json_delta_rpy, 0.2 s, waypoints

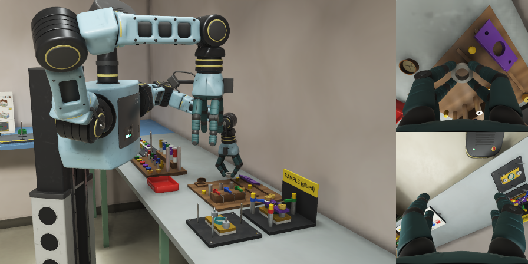R 389 -270 381, 0 0 -100, 0 100 0, 112, tips 19 -66 131, 19 66 131, -19 66 131, -19 -66 131. L 377 496 55, 6 4 -100, 97 -23 5, 20, tips 19 18 130, 19 -18 131, -19 -18 131, -19 19 130. Base. Camera 509 -1156 566, -16 97 -20, 99 16 1

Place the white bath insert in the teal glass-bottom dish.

{"right": {"position": {"x": 0.2, "y": -0.2, "z": -0.1}}, "left": {"position": {"x": 0.7, "y": -37.4, "z": 36.1}, "rotation": {"roll": -0.5, "pitch": 0.3, "yaw": 2.5}, "grip": 0.04, "thumb": {"thumb_x": -0.7, "thumb_y": -5.3, "thumb_z": -1.6}, "index": {"index_x": 0.0, "index_y": 11.0, "index_z": -4.0}, "middle": {"middle_x": 0.0, "middle_y": 11.0, "middle_z": -4.0}, "ring": {"ring_x": 0.0, "ring_y": -10.0, "ring_z": -4.0}}, "base": {"forward": -0.3, "left": 0.1, "turn_left": 0.0}}
